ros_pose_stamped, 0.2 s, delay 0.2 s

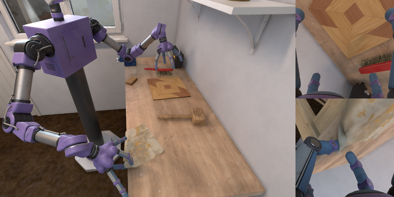R 679 -442 31, 63 34 -70, 61 33 72, 19, tips 0 -22 179, 146 0 157, 0 16 180, -144 0 159. L 646 379 189, 36 -10 -93, -78 -59 -23, 195, tips 0 110 179, 110 0 179, 0 -110 179, -110 0 179. Camera 905 -767 754, -28 73 -63, 93 37 1
right_pose: {position: {x: 0.6793, y: -0.4419, z: 0.0312}, orientation: {x: 0.471, y: 0.792, z: 0.334, w: 0.199}}
right_gripper: {position: 0.0185}
right_thumb: {thumb_x: 0.0000, thumb_y: -0.0221, thumb_z: 0.1786}
right_index: {index_x: 0.1461, index_y: 0.0000, index_z: 0.1574}
right_middle: {middle_x: 0.0000, middle_y: 0.0161, middle_z: 0.1795}
right_ring: {ring_x: -0.1445, ring_y: 0.0000, ring_z: 0.1590}
left_pose: {position: {x: 0.6456, y: 0.3789, z: 0.1890}, orientation: {x: -0.871, y: 0.453, z: -0.184, w: 0.039}}
left_gripper: {position: 0.1954}
left_thumb: {thumb_x: 0.0000, thumb_y: 0.1098, thumb_z: 0.1788}
left_index: {index_x: 0.1098, index_y: 0.0000, index_z: 0.1788}
left_middle: {middle_x: 0.0000, middle_y: -0.1098, middle_z: 0.1788}
left_ring: {ring_x: -0.1098, ring_y: 0.0000, ring_z: 0.1788}

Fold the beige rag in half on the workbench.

right_pose: {position: {x: 0.6795, y: -0.4425, z: 0.0316}, orientation: {x: 0.471, y: 0.792, z: 0.334, w: 0.199}}
right_gripper: {position: 0.0104}
right_thumb: {thumb_x: 0.0000, thumb_y: -0.0221, thumb_z: 0.1783}
right_index: {index_x: 0.1465, index_y: 0.0000, index_z: 0.1576}
right_middle: {middle_x: 0.0000, middle_y: 0.0070, middle_z: 0.1793}
right_ring: {ring_x: -0.1462, ring_y: 0.0000, ring_z: 0.1577}
left_pose: {position: {x: 0.6455, y: 0.3788, z: 0.1890}, orientation: {x: -0.871, y: 0.454, z: -0.184, w: 0.039}}
left_index: {index_x: 0.1099, index_y: 0.0000, index_z: 0.1788}
left_middle: {middle_x: 0.0000, middle_y: -0.1099, middle_z: 0.1788}
left_ring: {ring_x: -0.1099, ring_y: 0.0000, ring_z: 0.1788}
